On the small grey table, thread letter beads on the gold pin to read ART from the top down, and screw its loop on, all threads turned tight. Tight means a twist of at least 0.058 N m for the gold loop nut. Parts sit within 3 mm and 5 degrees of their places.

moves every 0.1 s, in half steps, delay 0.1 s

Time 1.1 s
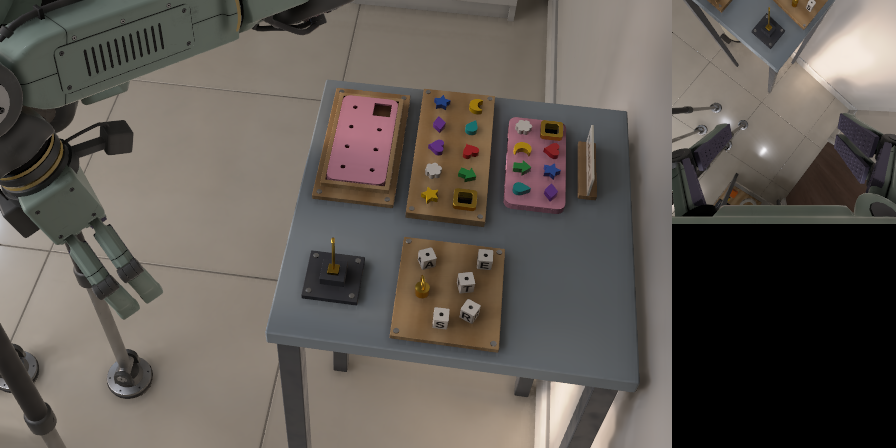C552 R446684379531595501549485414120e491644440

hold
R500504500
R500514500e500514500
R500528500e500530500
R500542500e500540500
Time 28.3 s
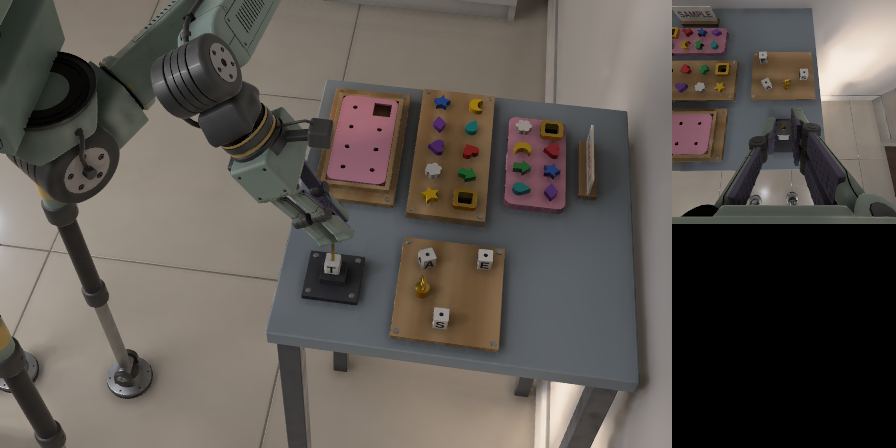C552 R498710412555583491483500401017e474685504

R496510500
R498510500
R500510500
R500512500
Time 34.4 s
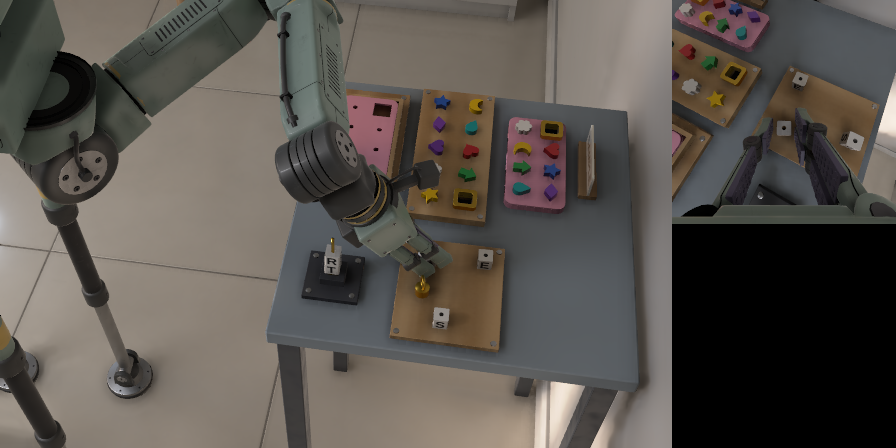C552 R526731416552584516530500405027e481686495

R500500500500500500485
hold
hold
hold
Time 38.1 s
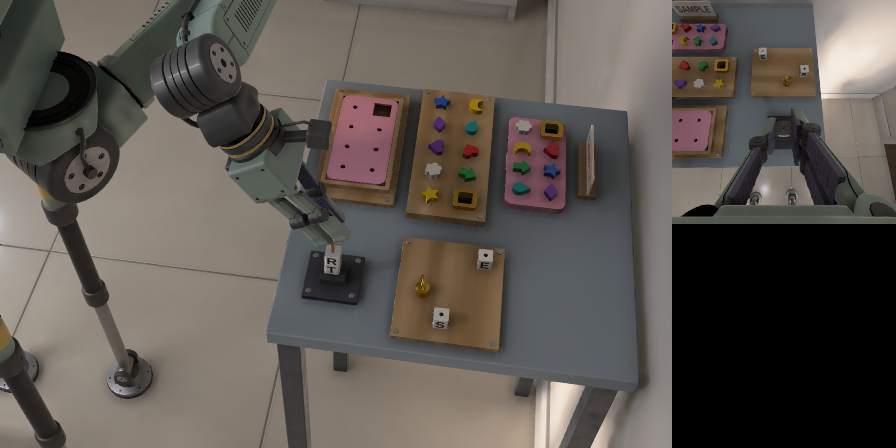C552 R497711412553584491483500401017e473684504

R500512500
R500512500
R500512500
R500510500
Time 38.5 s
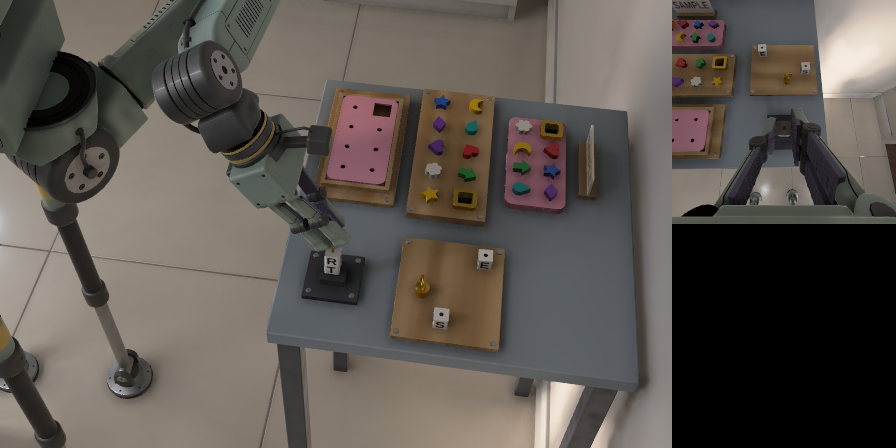C552 R497714412553584491483500401017e473685505

R500510500
R500512500
R500512500
R500510500
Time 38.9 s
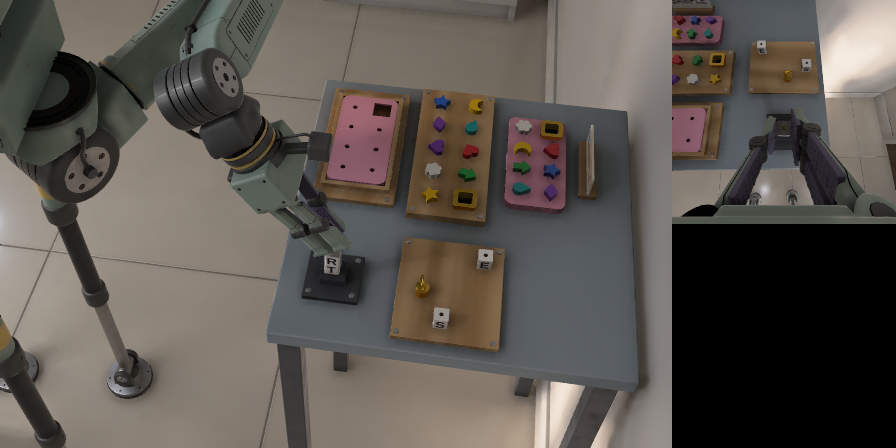C552 R497716412553584491483500401017e473686505

R500510500
R500510500
hold
R498504500
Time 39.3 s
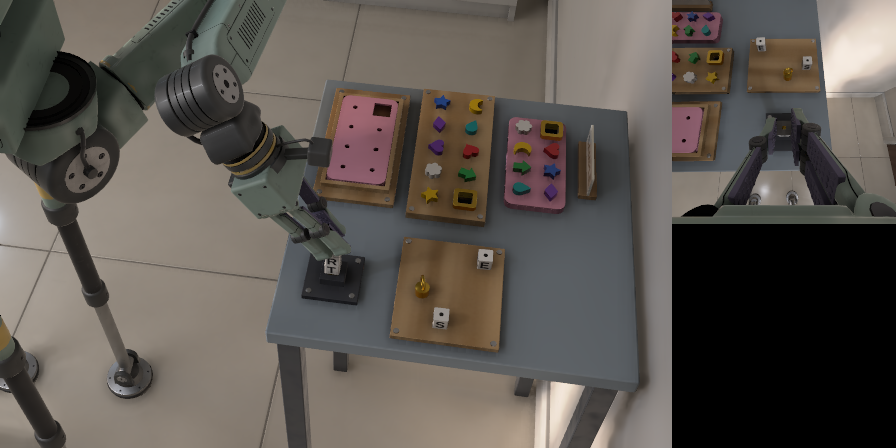C552 R497718412553584491483500401017e474687505

R500500500
hold
hold
hold
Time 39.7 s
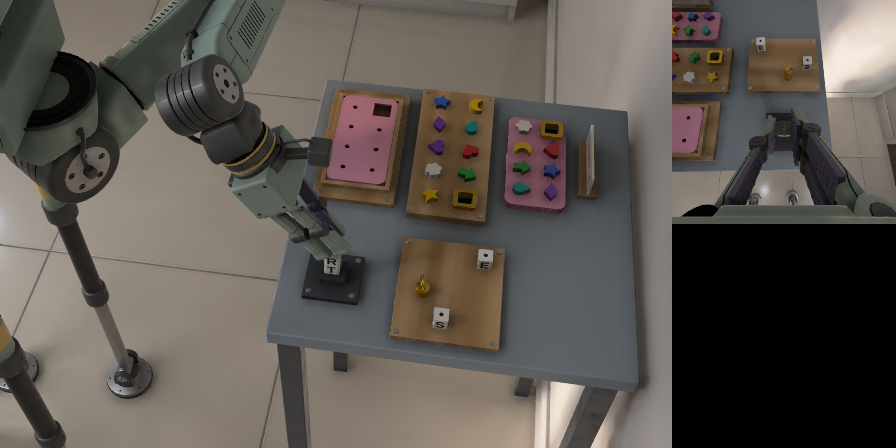C552 R497718412553584491483500401017e474687505

hold
hold
R500500500500500500510
hold
hold
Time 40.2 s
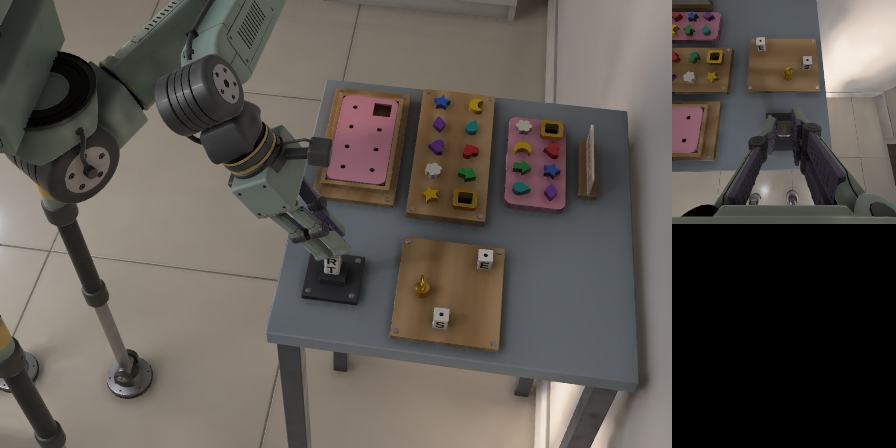C552 R497718412553584491483500401021e474687505

hold
hold
hold
hold
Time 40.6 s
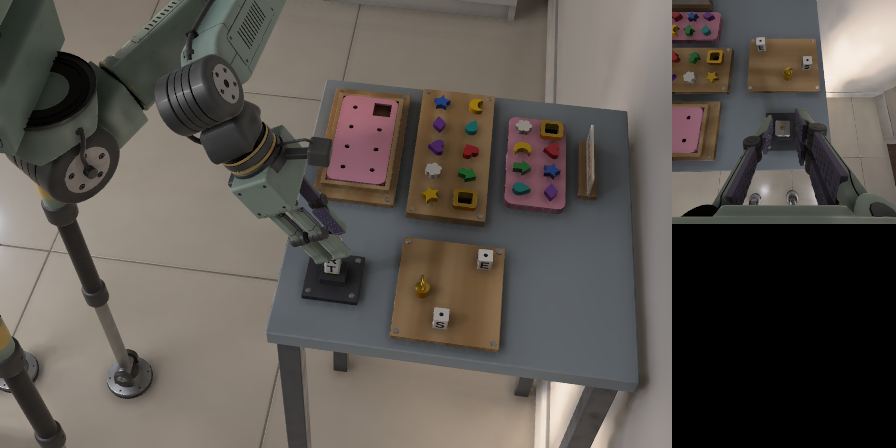C552 R497718412553584491483500401027e474687505

hold
hold
hold
R500494500
R500488500500498500500
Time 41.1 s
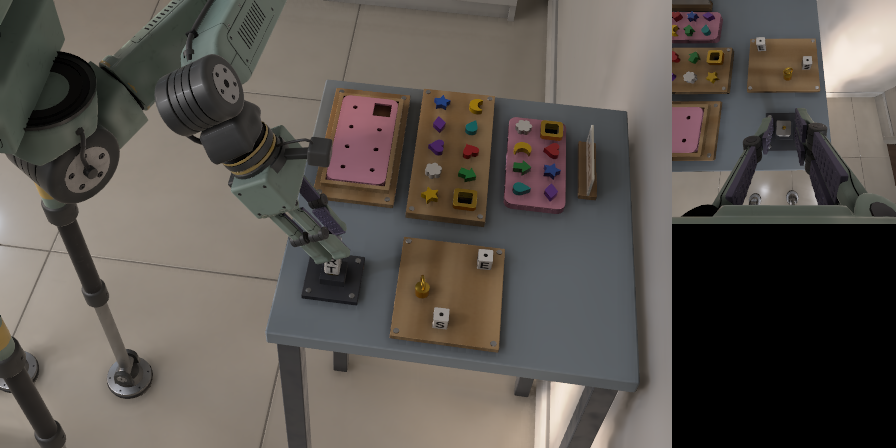C552 R497718412553584491483500401027e474687505

R502476498500492502500
R508468498500480504500
R516474497500460510500
R524488497499444516500e504438448
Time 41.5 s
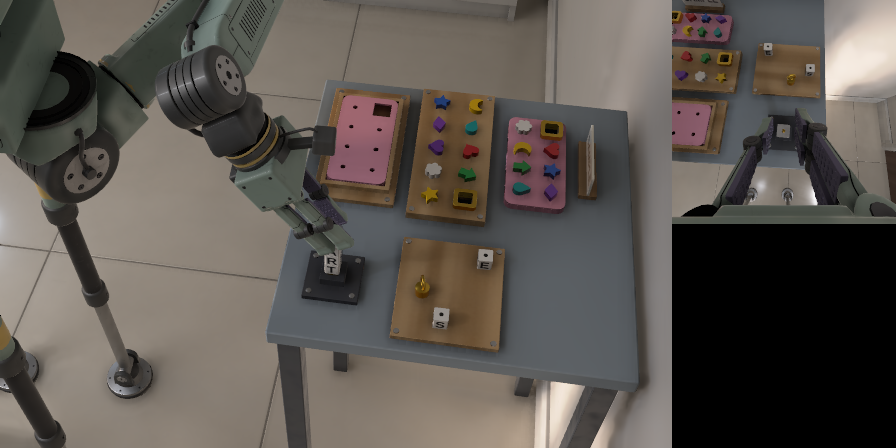C552 R498712412552586497494500400027e474683502

R528498497497430520500
R530504495495424520500
R532508495491420518500e512466445
R532508493489420517500e514482457
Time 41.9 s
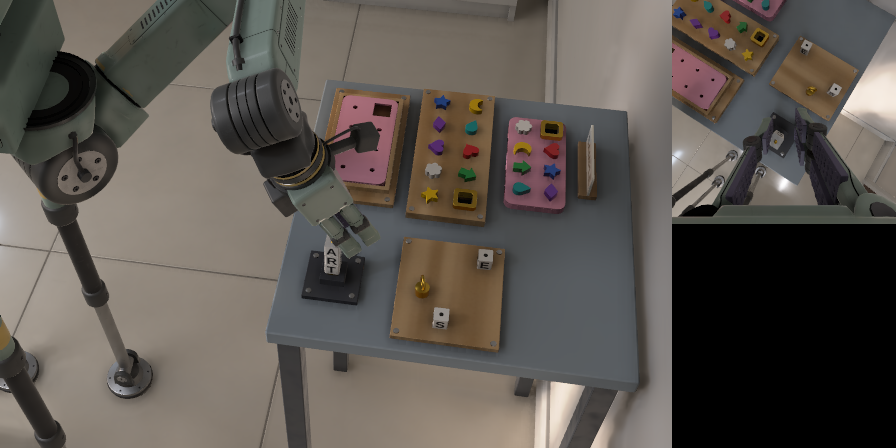C552 R504712411534592517546500411027e476672490

R530506493485422515500e531516467
R530508493483420513500
R532510493480420511500
R532510491480422507500
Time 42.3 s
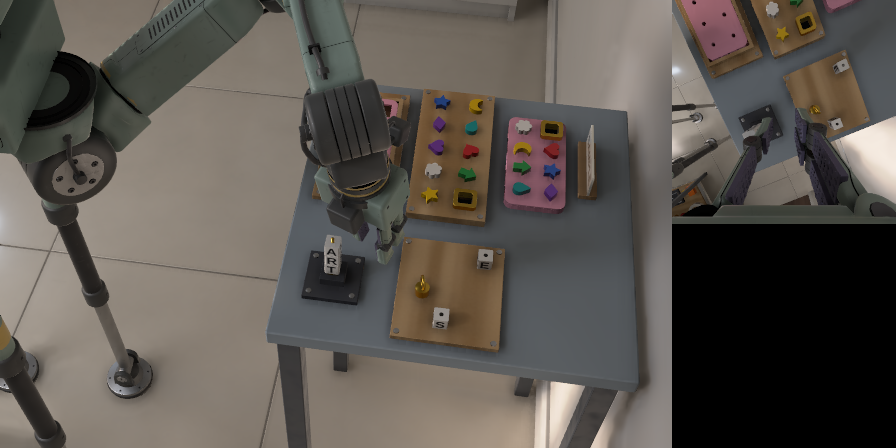C552 R511714409511597520588500453027e481672483

R538518488478422505500e502506502
R544528488478424501500e502512508
R546534490482430499500e517538511
R542538490484440497500e521544511
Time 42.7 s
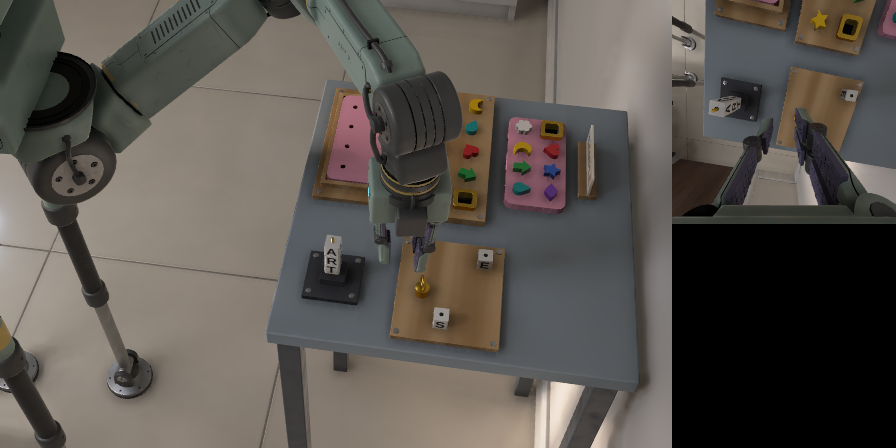C552 R520718407499600507600500510027e482675482

R530532493488460497500
R516516497494480496500
R506506498498492498500
hold
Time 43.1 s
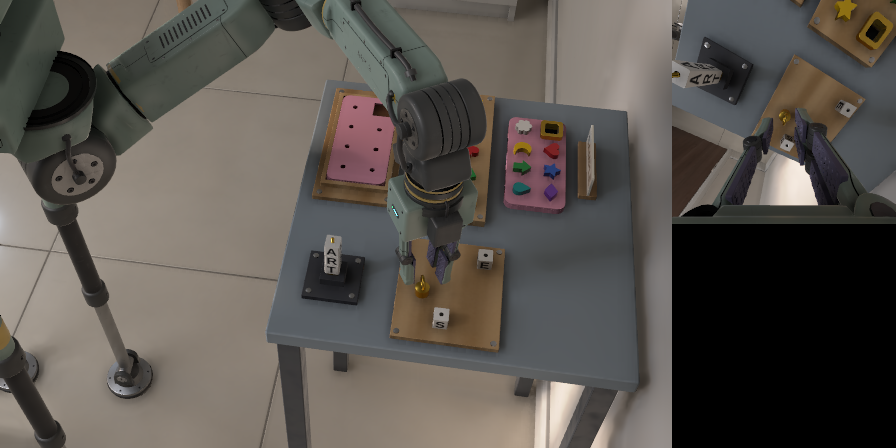C552 R525724406500600500594500535027e485681484

hold
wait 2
R500502500
R500508500
R500518500
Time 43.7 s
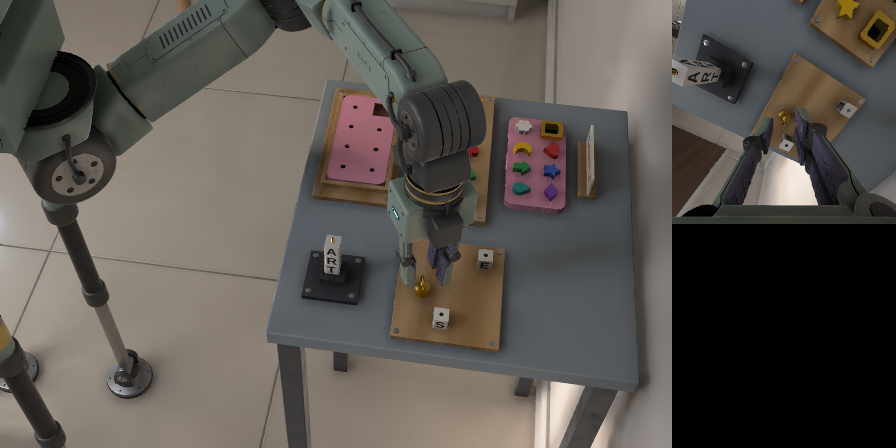C552 R525724405500600500594500535027e485681484

R500528500
R500532500
R500530500
R500520500
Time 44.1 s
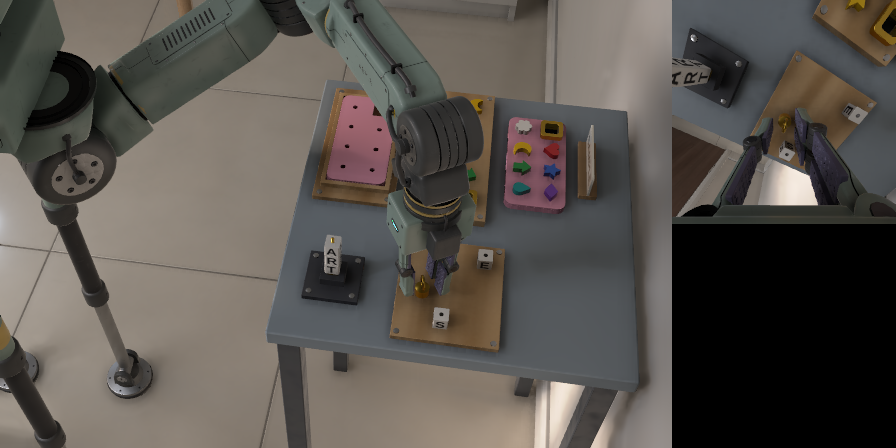C552 R525730405500600500594500535027e486684485

R500512500e498498502
hold
hold
hold
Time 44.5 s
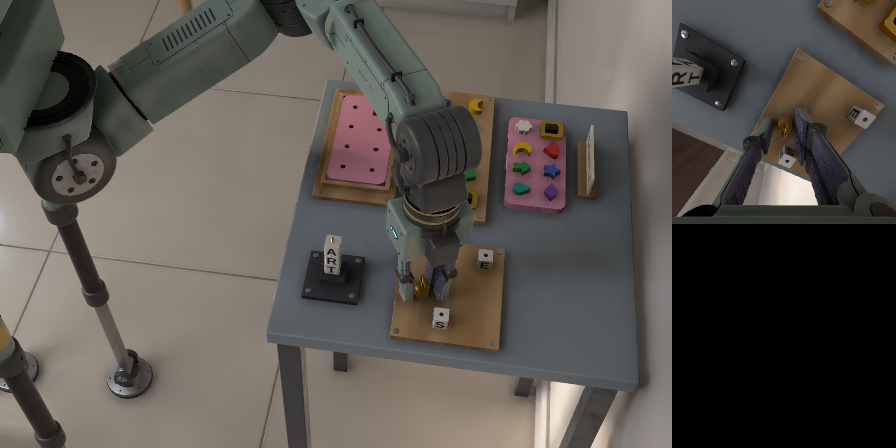C552 R525733405500600500594500535027e486685486

R500500500500500500483
hold
hold
hold
hold
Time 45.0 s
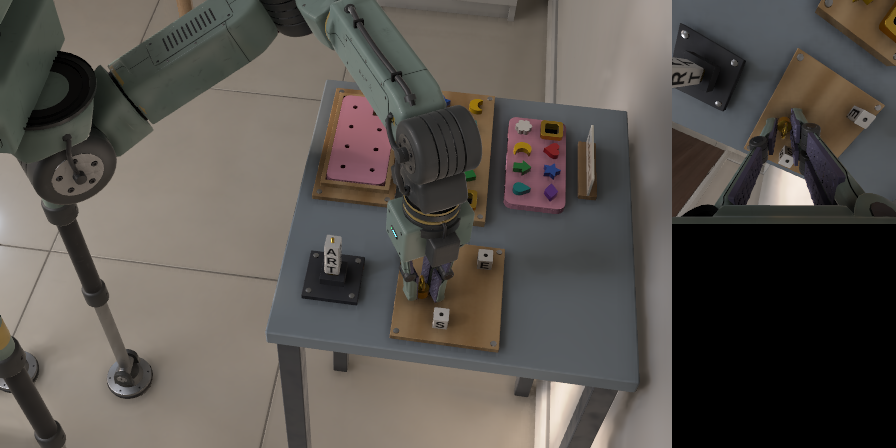C552 R525733405500600500594500535016e486685486

hold
R500500500500500500494
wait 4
R498496502500494500500
R496492502500484500500
R488484505500462500500
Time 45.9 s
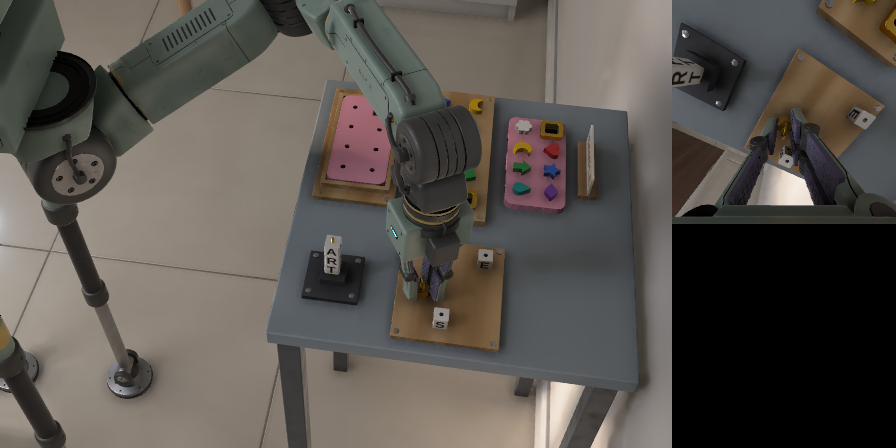C552 R525732405500600500593500537016e486684486

R480476507500440500500e488486509
R474468509500420500500e486486511
R472464509500408502500e488488511
R470462509500406502500e486484511
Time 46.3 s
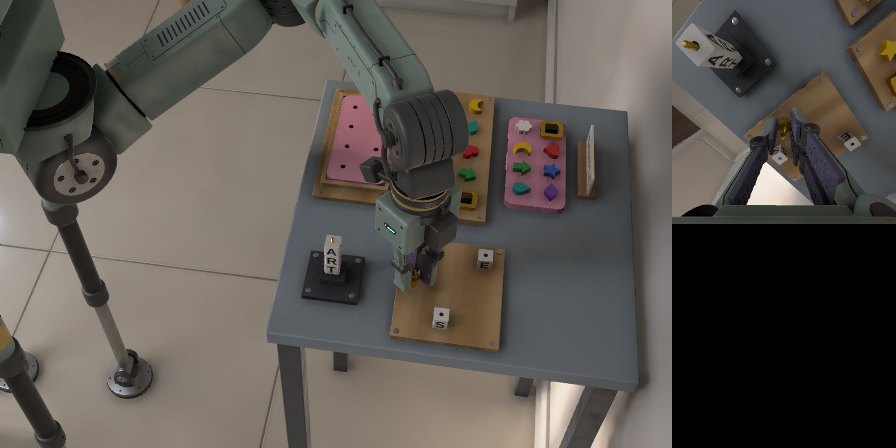C552 R521727407500600500569500572016e483681488

R470462511500402500500e485486513
R468462511500400500500e482484511
R470462511500402502500e488490509
R470462509500404502500e482480509
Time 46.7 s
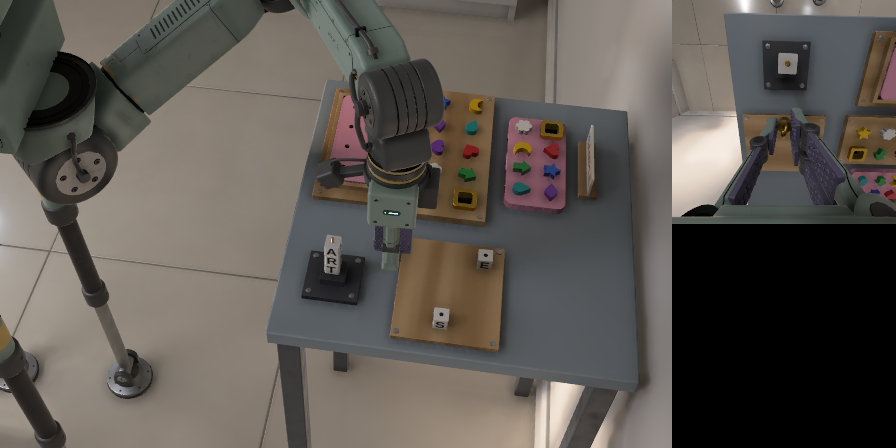C552 R515719409501600500504500600016e480678490

R468464509500402502500e484484509
R464472512500400500500e481484515
R461482514500404500500e483492519
R459494516500412502500e477490521
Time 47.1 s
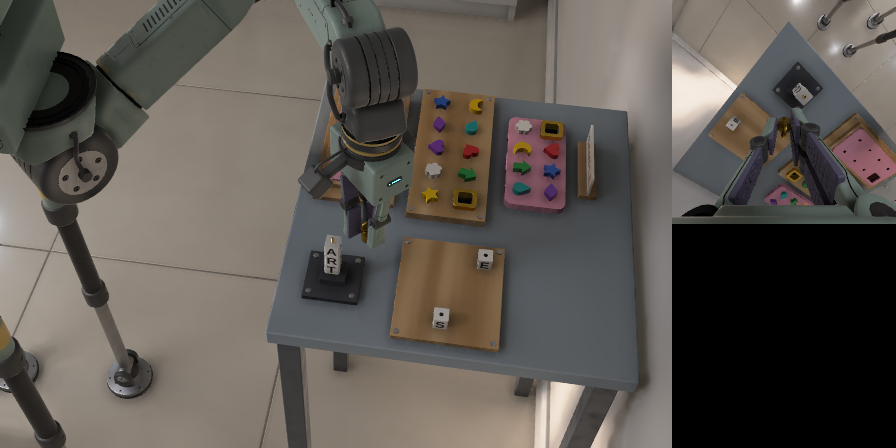C552 R508712411500600500437500577016e476674493

R461504514500424502500e483502523
R472506511500448502500e491506516
R484504507500472500500e494502510
R492504502500488500500e496498504
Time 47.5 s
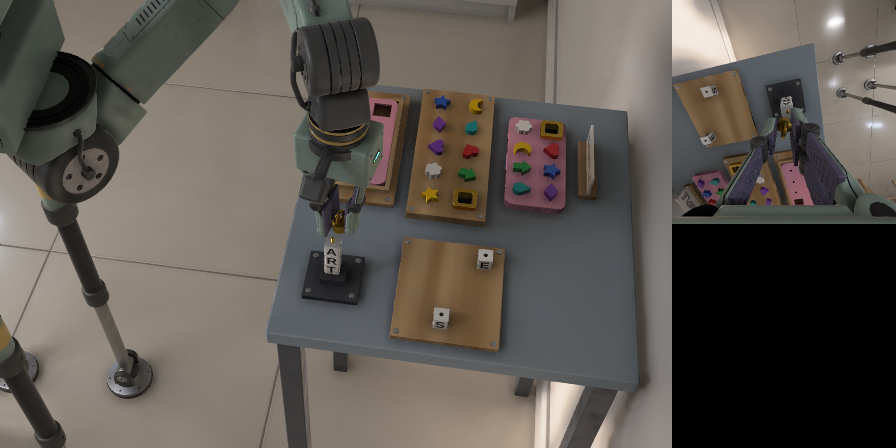C552 R500711414500600500406500533016e472674497

hold
R500500500
hold
hold
hold
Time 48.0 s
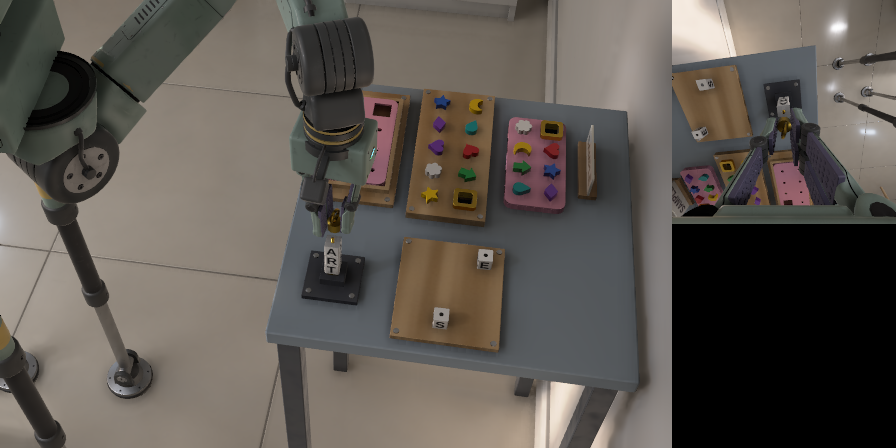C552 R499712415500600500404500528016e472674498

R500500498
hold
R500502494
R500502492
R498502490
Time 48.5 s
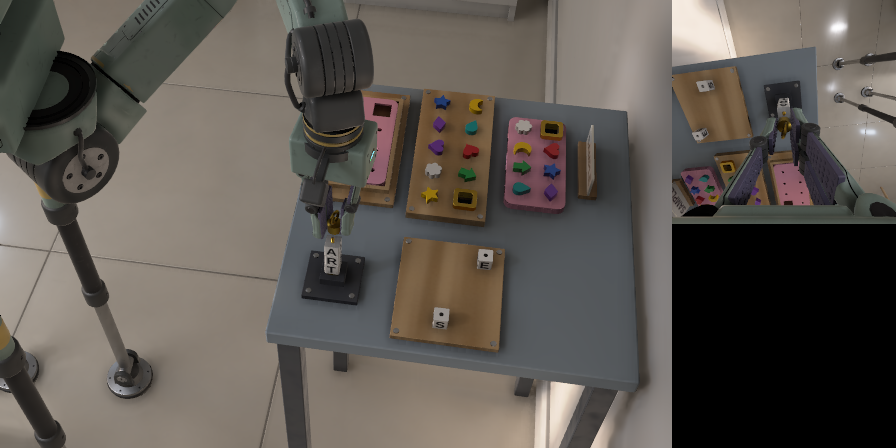C552 R499712414500600500404500528016e472674498

R498502490
R498504492
R500506494
R500508498
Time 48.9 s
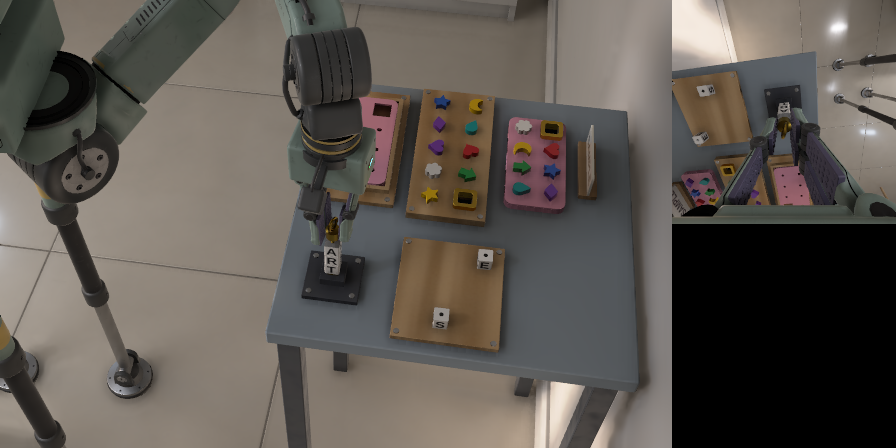C552 R498713412500600500404500528016e473673496

R500510500
R500508500
R500508500
R500508500
